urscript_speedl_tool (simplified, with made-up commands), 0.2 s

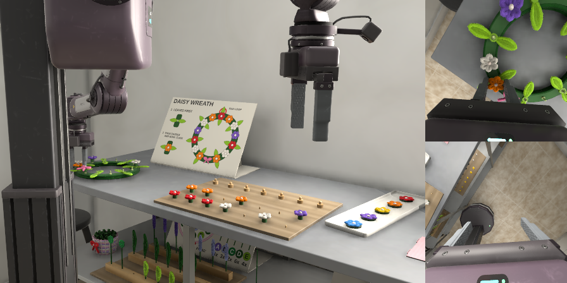R 149 103 687, 0 100 0, 9 0 -100, 110. L -489 393 1601, 0 100 -1, 100 0 -3, 34. Base. Camera 434, 0 18 98, 100 -1 0

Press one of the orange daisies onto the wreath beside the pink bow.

right: speedl(in_tool([0.000, 0.000, 0.000, 0.00, 0.00, 0.00]), a=5)
right: rq_move(0)
left: speedl(in_tool([0.000, -0.001, 0.014, 0.00, 0.00, 0.00]), a=5)
left: rq_move(190)
set_base([0.000, 0.000, 0.00])
